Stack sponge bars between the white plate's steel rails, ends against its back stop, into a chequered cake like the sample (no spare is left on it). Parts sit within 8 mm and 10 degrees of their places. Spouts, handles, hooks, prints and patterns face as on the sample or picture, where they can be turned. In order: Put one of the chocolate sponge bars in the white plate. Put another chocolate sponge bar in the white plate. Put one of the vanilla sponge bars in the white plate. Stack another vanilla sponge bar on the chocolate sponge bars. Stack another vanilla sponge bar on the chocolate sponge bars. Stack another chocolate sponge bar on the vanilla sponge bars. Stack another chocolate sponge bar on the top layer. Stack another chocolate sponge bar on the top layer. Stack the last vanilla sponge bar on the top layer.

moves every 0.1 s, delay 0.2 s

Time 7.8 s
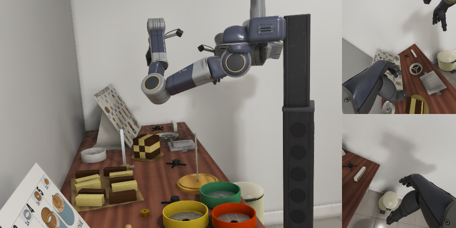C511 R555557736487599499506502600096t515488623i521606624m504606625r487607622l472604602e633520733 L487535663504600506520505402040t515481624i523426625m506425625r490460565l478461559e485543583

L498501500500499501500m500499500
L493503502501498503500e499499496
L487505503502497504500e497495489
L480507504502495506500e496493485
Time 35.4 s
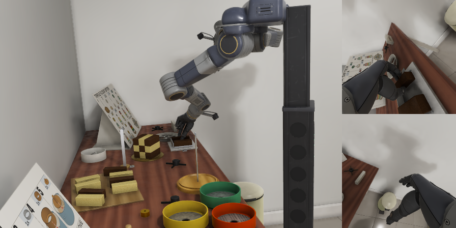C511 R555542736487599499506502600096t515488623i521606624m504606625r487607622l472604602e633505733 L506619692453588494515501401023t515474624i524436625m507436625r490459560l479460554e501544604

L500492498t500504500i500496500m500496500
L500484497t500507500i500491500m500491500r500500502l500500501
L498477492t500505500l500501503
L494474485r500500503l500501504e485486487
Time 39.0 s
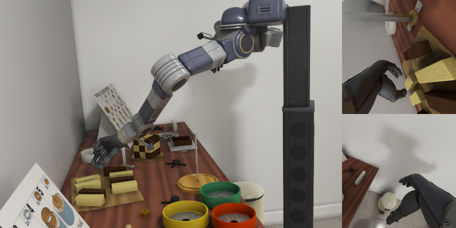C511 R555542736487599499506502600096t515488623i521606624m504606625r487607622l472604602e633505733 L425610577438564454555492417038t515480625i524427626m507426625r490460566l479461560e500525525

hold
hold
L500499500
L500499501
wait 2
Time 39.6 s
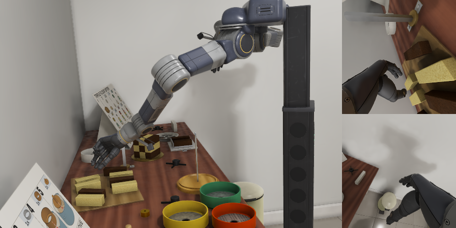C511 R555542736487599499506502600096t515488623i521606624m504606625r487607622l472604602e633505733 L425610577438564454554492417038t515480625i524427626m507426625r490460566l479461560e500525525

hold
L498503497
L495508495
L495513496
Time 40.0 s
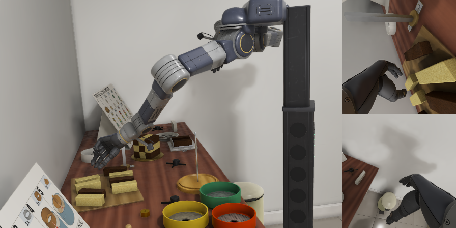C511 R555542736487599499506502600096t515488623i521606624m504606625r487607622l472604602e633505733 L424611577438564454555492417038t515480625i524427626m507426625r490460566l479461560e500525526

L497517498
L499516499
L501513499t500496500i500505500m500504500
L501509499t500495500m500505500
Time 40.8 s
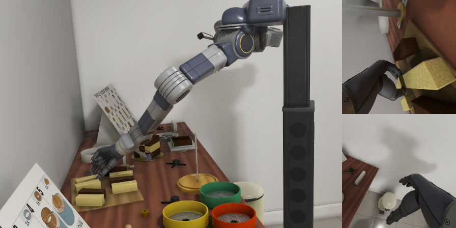C511 R555542736487599499506502600096t515488623i521606624m504606625r487607622l472604602e633505733 L423620576438564454554492417028t515475625i524433626m507432625r490460566l479461560e501534528

L501500499t501495499i499503499m500501499
Lt501492498i499504499m499501499r500500497l501499498
Ll501500497
L501498499r500500497
L503493500t501494499m500502499r500500497l500500498
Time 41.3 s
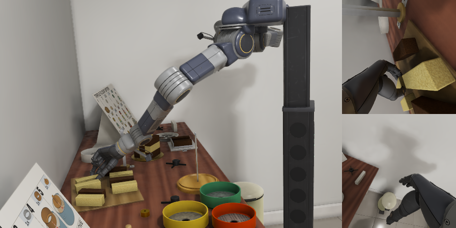C511 R555542736487599499506502600096t515488623i521606624m504606625r487607622l472604602e633505733 L423621576438564454554492417025t515474624i524434626m506434625r490460564l479461558e501534528

L507486500l500500498
L515479502e499480491
L523473506501499499500t500496499r500499498l500499498
L530470512
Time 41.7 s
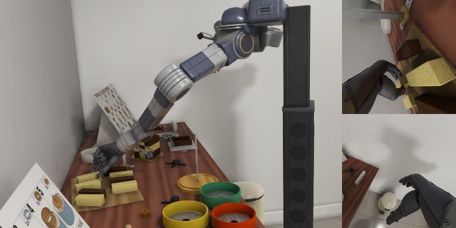C511 R554542736487599499506502600096t515488623i521606624m504606625r487607622l472604602e633505733 L426615577438564454554492416024t515473624i524434626m506434625r490460561l479461555e501529525

L535469517500501500500
L536469521499502500500
L535470524500502500500e495487502
L534472528500503500500e492491507
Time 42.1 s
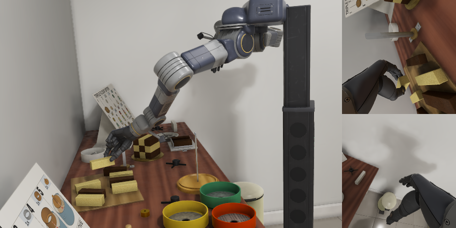C511 R555542736487599499506502600096t515488623i521606624m504606625r487607622l472604602e633505733 L441602584439565455554492416024t515473624i523435626m506434625r490459559l479460554e502521522

L534474529500503500500e490494511
L534477530500503500500e488498515
L534478532500504500500
L534480534500505500500
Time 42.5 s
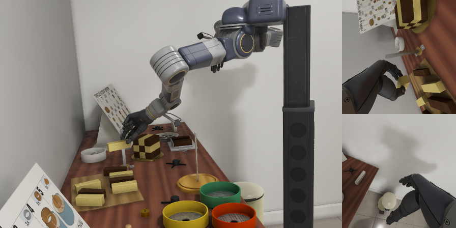C511 R555542736487599499506502600096t515488623i521606624m504606625r487607622l472604602e633505733 L455590597436565458550493413024t515473624i523435626m506434625r490459559l479460554e498518526

L533482534499505500500
L533485536500504500500e482510536
L533487537500504501500
L533490538500505501500
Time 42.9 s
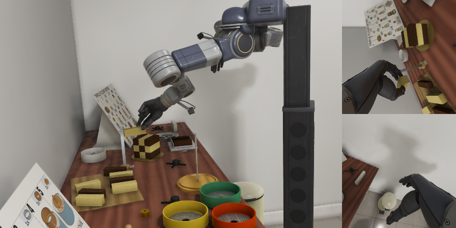C511 R555542736487599499506502600096t515488623i521606624m504606625r487607622l472604602e633505733 L468583611434565462544492410023t515473624i523435626m506434625r490459559l479460554e493521534

L534493538500506500500
L533496538500506500500e493515550
L533499538500505500500i500504499r499499499e497515553
L532503539500505500500e502516552
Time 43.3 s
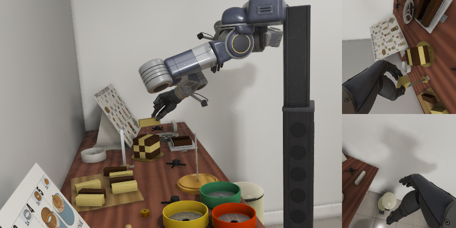C511 R555542736487599499506502600096t515488623i521606624m504606625r487607622l472604602e633505733 L483579629431565467536492407023t515473624i523435626m506434625r490459559l479460554e487528553

L532506539500505500500e506515550
L532509538500505500500e510515548
L531513537501505500500e514514545
L529516537501504500500e517513542
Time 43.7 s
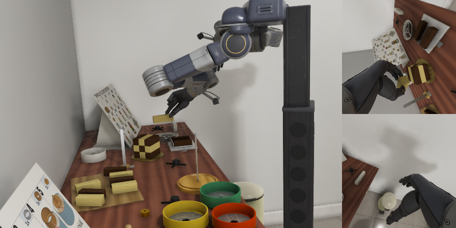C511 R555542736487599499506502600096t515488623i521606624m504606625r487607622l472604602e633505733 L498582649428564473528492405023t514473624i524435625m506434625r490458559l478460554e489537582

L529519537501504500500e520513539
L528522536501504500500e522511537
L526524535500503500500
L524525534500502500500
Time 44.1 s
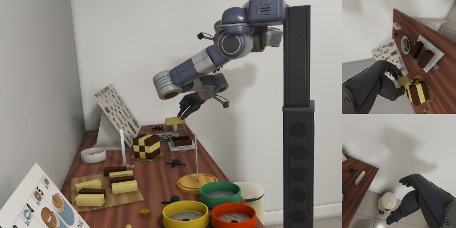C511 R555542736487599499506502600096t515488623i521606624m504606625r487607622l472604602e633505733 L511590667427564477523492403023t514473624i524435625m506434625r490458559l478460554e497542600

L523526533
L519523528
L514519522
L509514515
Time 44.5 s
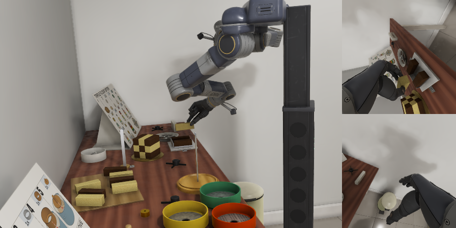C511 R555542736487599499506502600096t515488623i521606624m504606625r487607622l472604602e632505733 L520602681426564478522491403023t514473624i524435625m506434625r490458559l478460554e510547613

L506509509e510499510
L503503504
hold
hold
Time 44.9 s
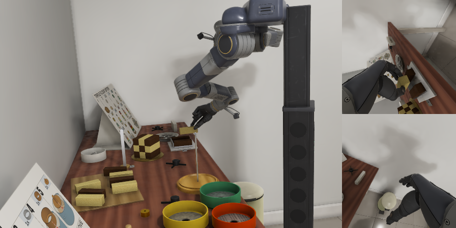C511 R555542736487599499506502600096t515488623i521606624m504606625r487607622l472604602e632504734 L523606687427564478522492403023t514473624i524435625m506434625r490458559l478460554e514548618

hold
hold
L500499498500500501500
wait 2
L500507498503500502500
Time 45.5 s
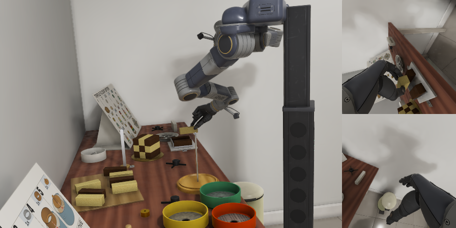C511 R555542736487599499506502600096t515488623i521606624m504606625r487607622l472604602e632504734 L523606687426564479521492403023t514473624i524435625m506434625r490458559l478460554e514548617

L500515497506500503500
L500517498
L500515499502500501500
L501514499
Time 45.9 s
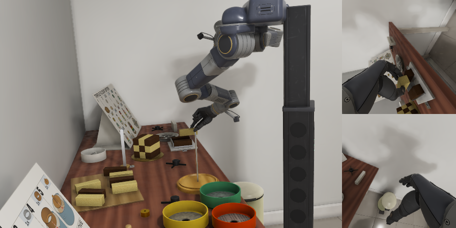C511 R555542736487599499506502600096t515488623i521606624m504606625r487607622l472604602e632504734 L523609686425563481522497402023t514473624i524435625m506434625r490458559l478460554e515550617

L501513499
L500511499
L500509499
L501507499
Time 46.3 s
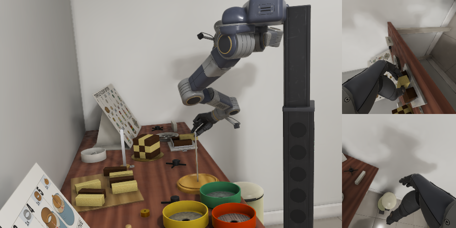C511 R555542736487599499506502600096t515488623i521606624m504606625r487607622l472604602e632504734 L523617686424563482522498402023t514473624i524435625m506434625r490458559l478460554e518553616

L501504498
L500502498
L500500499
hold
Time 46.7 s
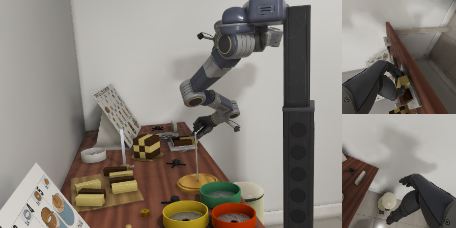C511 R555542736487599499506502600096t515488623i521606624m504606625r487607622l472604602e632504734 L523620686424563482522498402023t514473624i524435625m506434625r490458559l478460554e519554616

hold
L500500499t501497500i499503499m500501500
Lt500499500i500501500
L501500498t500501500i500499500m500499500
L503500499t500502500i500497500m500497500
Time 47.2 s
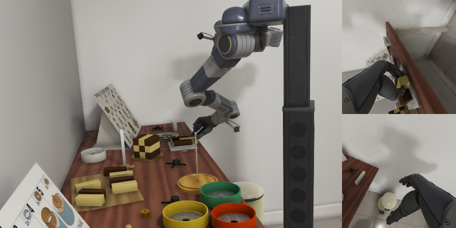C511 R555542736487599499506502600096t515488623i521606624m504606625r487607622l472604602e632504734 L523620686424563482522499402024t514473624i524436625m506434625r490458559l478460554e519554616

L510499500t500503500i500496500m500496500
L518498501t500504500i500495500m500495500e510498510
L522498501t501505500i500492500m500494500r500501503l500500502
L522498500t501505500i500494500r500501505
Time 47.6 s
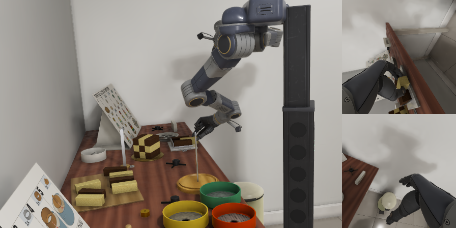C511 R555542736487599499506502600096t515488623i521606624m504606625r487607622l472604602e632505734 L527620687424563482522498402031t514476624i524431626m506430625r490458559l478460554e522554618

L516499491
L509500484r500500504l500500502
L501500483
L495500486l500500502
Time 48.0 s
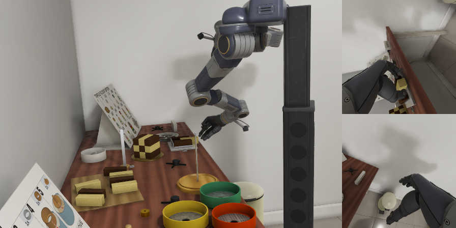C511 R555542736487599499506502600096t515488623i521606624m504606625r487607622l472604602e632505734 L534619684424563482522499402041t515481624i524425626m506426625r490460564l478460556e524555619

L488500491r500500501
L483500495
L482500497l501500501
L484499497e489496496
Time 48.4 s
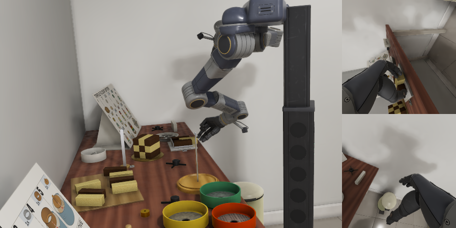C511 R555542736487599499506502600096t515488623i521606624m504606625r487607622l472604602e632504734 L530620680424563482522499402041t515481624i524425626m506426625r490459566l478460558e521556616

L488499497l501501501
L492499498
L496499499
hold
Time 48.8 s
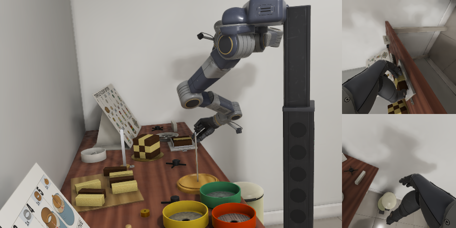C511 R555542736487599499506502600096t515488623i521606624m504606625r487607622l472604602e632505734 L523620679424563482522499402041t515481624i524425626m506426625r490460566l479461559e516554613

hold
L506499499
L510497498
L505488492
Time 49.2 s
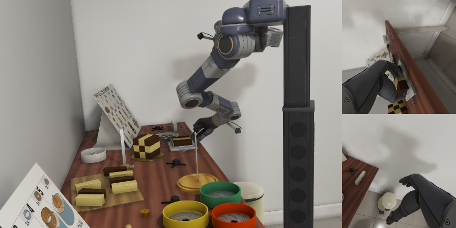C511 R555542736487599499506502600096t515488623i521606624m504606625r487607622l472604602e632505734 L523620679424563482522499402041t515481624i524425626m506426625r490460566l479461559e516554612

L495480483
L483479471e474492479
L476482460499499500500t500499500i500501500e469491470
L474485455t501495500i500503500m500502500r500500499l500500499e469491464
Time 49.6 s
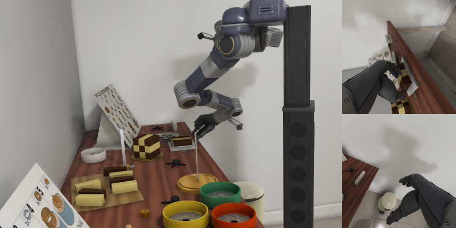C511 R555542736487599499506502600096t515488623i521606624m504606625r487607622l472604602e632505734 L522613672424563482522499402041t515481624i524425626m506426625r490460566l479461559e510553607

L473488454499499500500t501500500i500501500m500499500r500501500l500500501e471488462
L473491454499499500500t500496500i500503500m500502500r500500499l501500500e473485462
L472493455499499500500t500501500i500499500m500500501r500500501l500500501e475482461
L471494456498499500500m500501500e477478460
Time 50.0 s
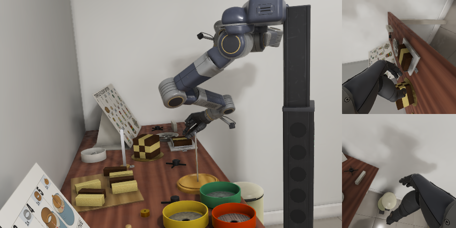C511 R555542736487599499506502600096t515488623i521606624m504606625r487607622l472604602e633505733 L511608655425563481522498403038t515479624i524427626m506426625r490460566l479461559e499549595

L469494456i500499500e480474460
L469496456499499500500e483471459
L469497456e487469459
L468498457499499500500e491469457
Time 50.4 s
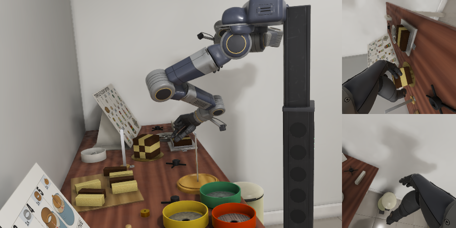C511 R555542736487599499506502600096t515488623i521606624m504606625r487607622l472604602e633505733 L496605633425563480523496403038t515480624i524427626m506427625r490460566l478461560e487536572

L467499458499499499500e499474448
L466500458499499499500e510482437
L466501458e521489431
L466503458499500500500e526489437
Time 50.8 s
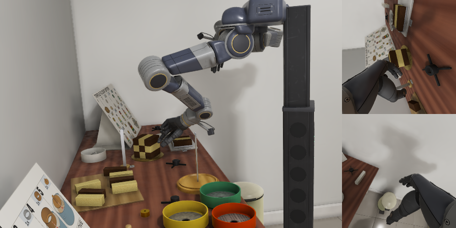C511 R555542736487599499506502600096t515488623i521606624m504606625r487607622l472604602e633505733 L482605614426563478524494403038t515480624i524427626m506427625r490460566l478461560e487524548

L466503458e526486450
L466504459499499500500e527487456
L467506461e533497459
L473507466500500499500e536507465
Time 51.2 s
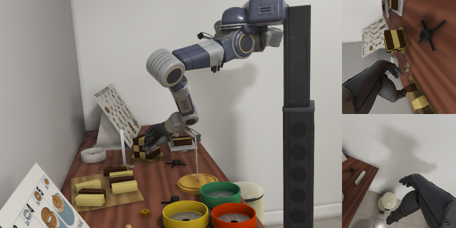C511 R555542736487599499506502600096t515488623i521606624m504606625r487607622l472604602e633505733 L466606595426563476525493403038t515480624i524427626m506427625r490460566l478461560e499519524

L481507472e532509473
L489505480500500500500e524510483
L496504487e516508490
L499502493e508503495
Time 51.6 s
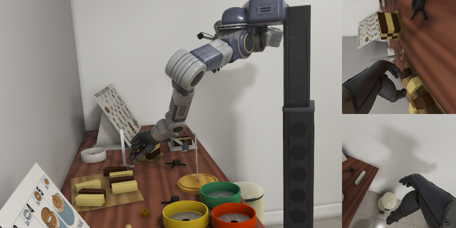C511 R555542736487599499506502600096t515488623i521606624m504606625r487607622l472604602e633505733 L457610583427564476525492403038t515480624i524427626m506427625r490460566l478461560e513522512

Le502501499
hold
hold
hold
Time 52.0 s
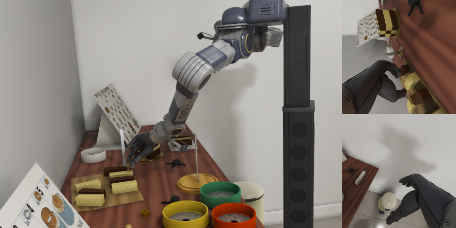C511 R555542736487599499506502600096t515488623i521606624m504606625r487607622l472604602e633505733 L457610581427564476525492403038t515480624i524427626m506427625r490460566l478461560e515523510

hold
L501499500
L501499501
hold
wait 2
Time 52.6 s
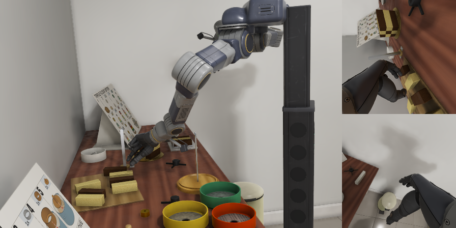C511 R555542736487599499506502600096t515488623i521606624m504606625r487607622l472604602e633505733 L457610581427564476525492403038t515480624i524427626m506427625r490460566l478461560e515523511

L497503499e503506500
L494508498e506512500
L494514498e509519500
L496517499e509522502
L499516499e507518503
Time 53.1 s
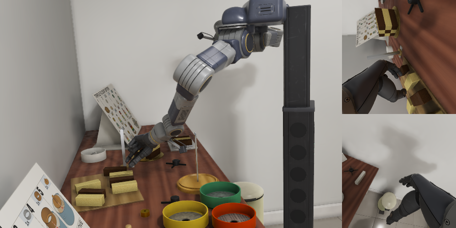C511 R555542736487599499506502600096t515488623i521606624m504606625r487607622l472604602e633505733 L455613581427564476525492403038t515480624i524427626m506427625r490460566l478461560e517528511

L500513499t500496500i500505500m500504500e505513503
L501509499e503509502
L501505500t500496500i500506500m500504500e501505502
Lt500496500i500506500m500504500
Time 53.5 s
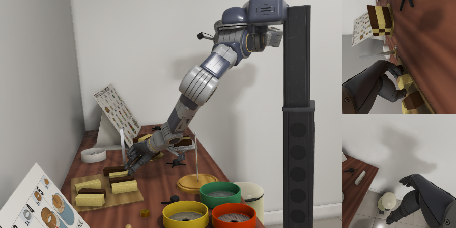C511 R555542736487599499506502600096t515488623i521606624m504606625r487607622l472604602e633505733 L454619581427564476525492403034t515478624i524429626m506429625r490460566l478461560e520535512

L501501500i500506500m500504500
Lt500501500i500500499m500504500
Lt500499500i500503499m501500500
Lt501494499i499504499m500501499r500500498l501500499
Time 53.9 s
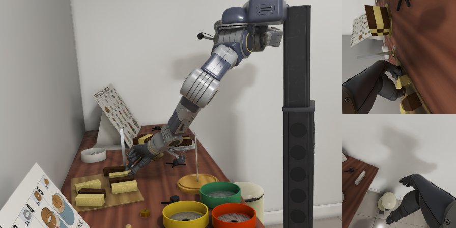C511 R555542736487599499506502600096t515488623i521606624m504606625r487607622l472604602e633505733 L454620581427564476525492403027t515476624i524434626m506433625r490460566l478461560e520535512

Lt501492499r500500497l501500497
hold
Lt501494499i500504499r500500497l500500497
L500498499m500502500r500500497
L499492501l500500498
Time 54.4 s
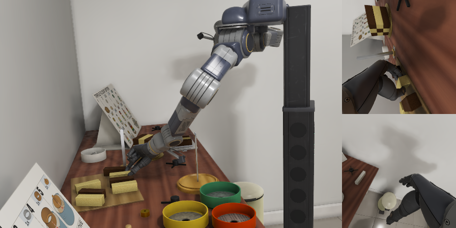C511 R555542736487599499506502600096t515488623i521606624m504606625r487607622l472604602e633505733 L454621581427564476525492403025t515474624i524435626m506434625r490460564l479461557e520535512

L497485503
L496476510501501499500r500499498l500499498
L497468517
L503464526500501498500
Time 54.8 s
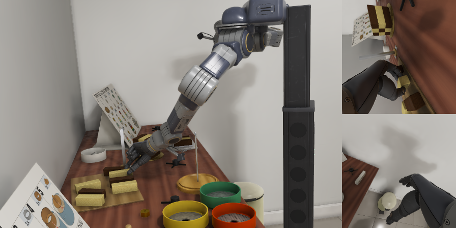C511 R555542736487599499506502600096t515488623i521606624m504606625r487607622l472604602e633505733 L453616582427564476525492403024t515474624i524435625m506434625r490460561l479461555e516529512

L510464533500500498500t501495499i499505499m500502499r500499499e467467518
L517466536500500498500e470474522
L521469537500500498500e474482524
L525472538501499498500e476490526
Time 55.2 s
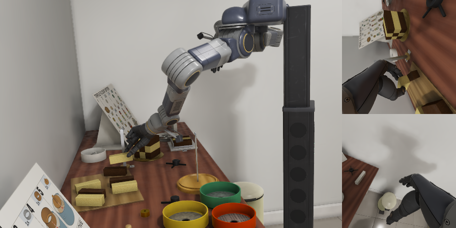C511 R555542736487599499506501600096t515488623i521606624m504606625r487607622l472604602e633505733 L455601595429566478523492403024t515474624i524436625m506434625r490459559l478460554e503516519

L527475538e477498531
L528478538500499500500e477504535
L530481539500499500500e478510539
L531484540e481516544
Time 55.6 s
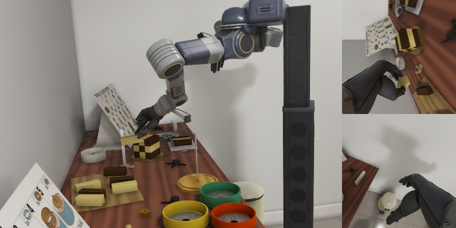C511 R555542736487599499506502600096t515488623i521606624m504606625r487607622l472604602e633505733 L464590610431568478524492403023t515473624i524436625m506435625r490459559l478460554e495514528

L532487540500499500500e483519550
L533490540e487521556
L533494540500499501500e492522559
L533498540e498521561
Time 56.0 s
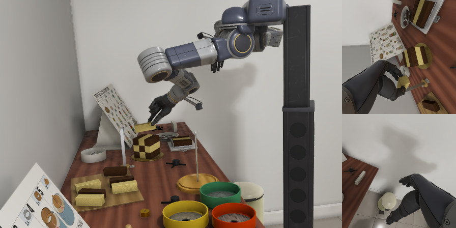C511 R555542736487599499506502600096t515488623i521606624m504606625r487607622l472604602e633505733 L480582630431569476525492404023t515473624i524436625m506435625r490459559l478460554e485522554

L533501540500500502500
L533505540500500502500
L533510540500500502500e516518558
L532515539500501503500e520515554
